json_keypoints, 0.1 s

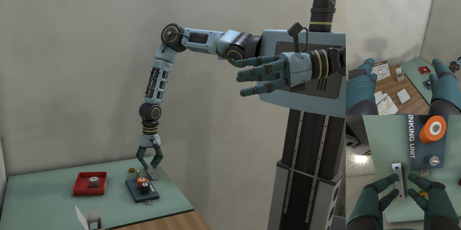R 242 -511 56, 6 6 -100, 87 -50 2, 17, tips 18 -17 131, 19 17 131, -19 17 131, -19 -17 131. L 439 -23 512, 54 -81 -22, -83 -56 3, 112, tips 19 66 131, 19 -66 131, -19 -66 131, -19 66 131. Camera 1020 292 620, -72 -63 -30, -67 74 4
{"right": {"points": [234.8, -518.6, 175.7, 225.4, -502.1, 55.7, 257.7, -520.6, 56.4], "thumb": [18.4, -16.6, 130.8], "index": [18.6, 16.8, 130.8], "middle": [-18.6, 16.8, 130.8], "ring": [-18.6, -17.0, 130.8]}, "left": {"points": [374.8, 74.6, 539.1, 384.9, -59.6, 514.2, 494.1, 14.0, 510.2], "thumb": [18.6, 66.1, 131.0], "index": [18.6, -66.2, 131.0], "middle": [-18.6, -66.2, 131.0], "ring": [-18.6, 66.2, 131.0]}}

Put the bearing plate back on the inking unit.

{"right": {"points": [216.7, -531.0, 158.1, 205.9, -525.4, 38.0, 229.1, -536.3, 38.1], "thumb": [18.4, -14.6, 129.7], "index": [18.6, 12.8, 129.8], "middle": [-18.6, 12.7, 129.9], "ring": [-18.6, -13.0, 129.8]}, "left": {"points": [374.8, 74.7, 539.0, 384.9, -59.5, 514.1, 494.1, 14.0, 510.1]}}
